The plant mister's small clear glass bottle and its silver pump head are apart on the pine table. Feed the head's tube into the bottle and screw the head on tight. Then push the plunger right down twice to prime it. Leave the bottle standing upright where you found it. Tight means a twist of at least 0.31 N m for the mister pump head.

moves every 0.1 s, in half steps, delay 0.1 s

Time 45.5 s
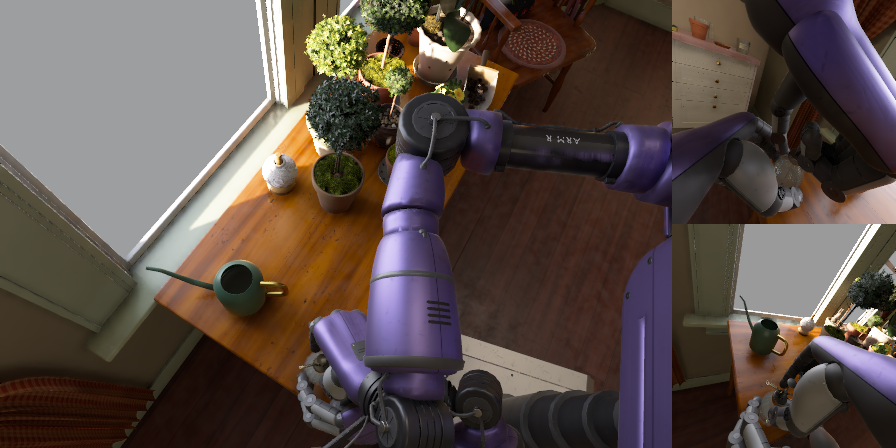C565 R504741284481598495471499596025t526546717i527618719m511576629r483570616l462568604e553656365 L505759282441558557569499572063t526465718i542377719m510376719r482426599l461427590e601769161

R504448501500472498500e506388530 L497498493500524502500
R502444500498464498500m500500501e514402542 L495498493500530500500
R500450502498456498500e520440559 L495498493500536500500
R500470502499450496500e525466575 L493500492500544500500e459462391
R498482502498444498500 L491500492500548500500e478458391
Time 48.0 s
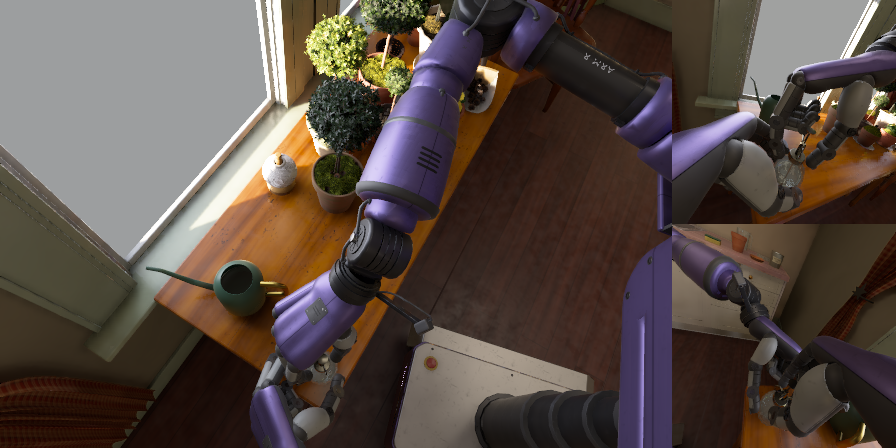C565 R504743283510598484413501451026t526546717i531618719m507576630r483570616l462568604e577635418 L504759282551557565579500438063t527465718i542376719m510376719r482426599l461427590e542712101

Rm498500500
hold
Ri500499500
Rm498500500
R504498499i501500500
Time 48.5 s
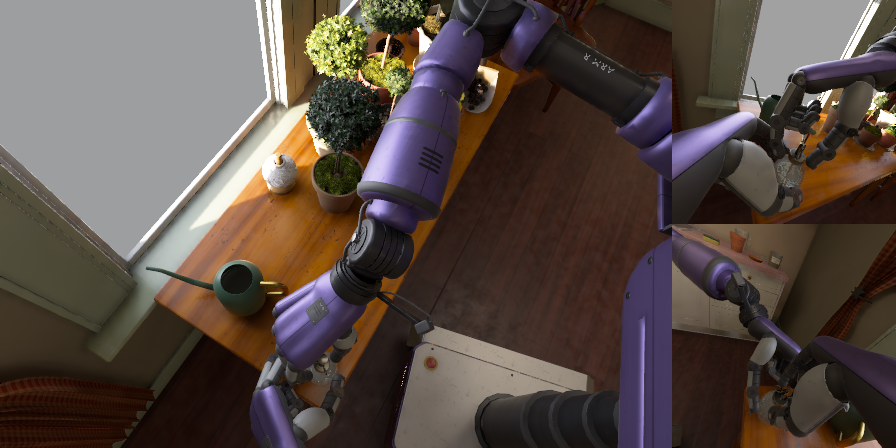C565 R504743283509598484413500451025t526546717i532618719m506576629r483570616l462568604e577636419 L503759282550557565579500439063t527465718i542376719m510376719r482426599l461427590e542712101

Rm498500501
Rm498500501
R504500499
Ri500501500m498500500
Rm498500500
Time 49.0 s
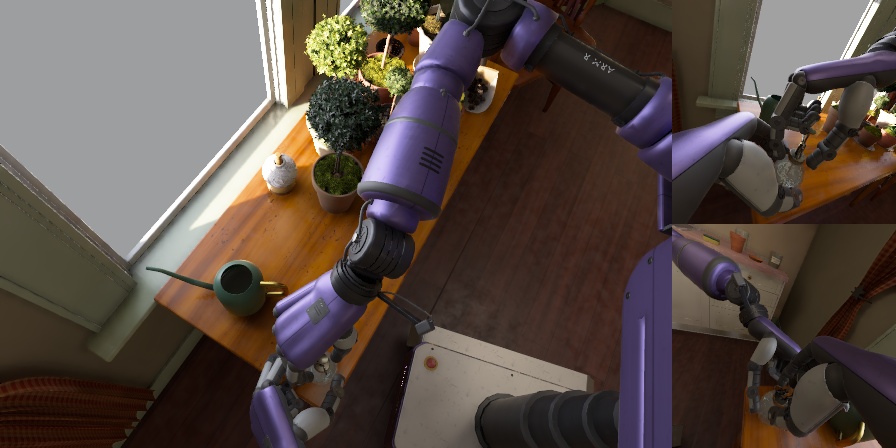C565 R504743283509598484413500451025t526546717i534618719m504576630r483570616l462568604e578636419 L503759282550557565579500439063t527465718i542376719m510376719r482426599l461427590e542712101

Rm498500500
Ri499500500
Ri499499500
hold
hold
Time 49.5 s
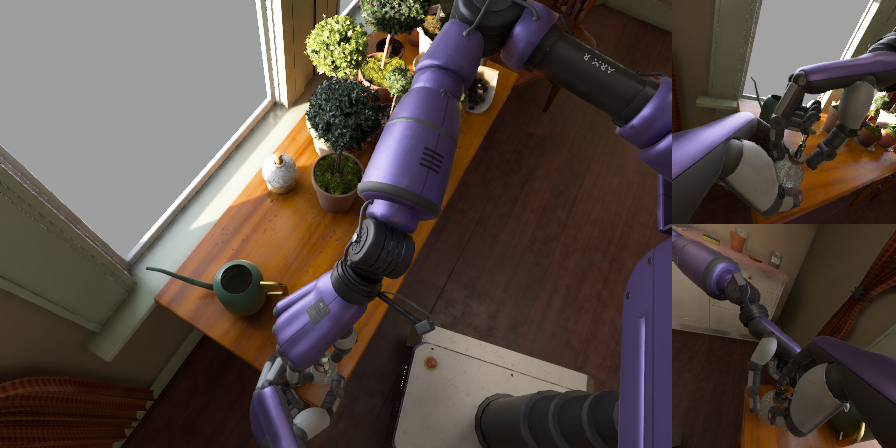C565 R504743283509598484413500451025t526546717i536619720m503576629r483570616l462568604e578636419 L503759282550557565579500439063t527465718i542376719m510376719r482426599l461427590e542712101

hold
hold
hold
hold
hold
